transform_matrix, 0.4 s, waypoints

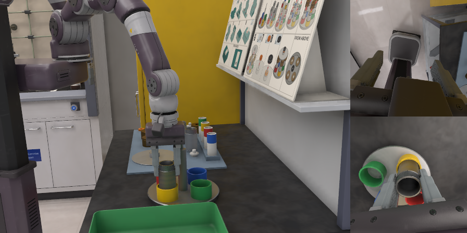R -184 -584 92, 0 1 -100, -33 94 1, 42. L 412 4 232, 0 0 -100, 0 -100 0, 94. Base. Camera -1024 -873 442, 93 29 -23, 29 -96 -4
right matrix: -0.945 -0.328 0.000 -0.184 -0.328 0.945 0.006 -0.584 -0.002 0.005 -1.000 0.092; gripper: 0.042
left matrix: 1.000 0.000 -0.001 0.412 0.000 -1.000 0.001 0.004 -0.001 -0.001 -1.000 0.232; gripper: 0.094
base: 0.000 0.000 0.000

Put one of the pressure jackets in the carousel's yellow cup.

right matrix: -0.945 -0.328 0.000 -0.184 -0.328 0.945 0.003 -0.584 -0.001 0.003 -1.000 0.080; gripper: 0.032
left matrix: 1.000 0.000 -0.002 0.412 0.000 -1.000 0.003 0.004 -0.002 -0.003 -1.000 0.232
